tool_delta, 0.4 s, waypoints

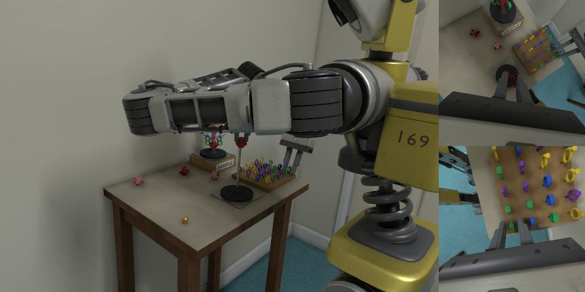R 272 414 1031, -23 94 -25, -74 -1 68, 24. L 77 258 873, -2 88 47, 100 0 4, 17. Base. Camera 454, 2 31 95, 100 -5 0

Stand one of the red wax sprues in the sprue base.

R500500500501500500500 L500500508500500499497 B500500500
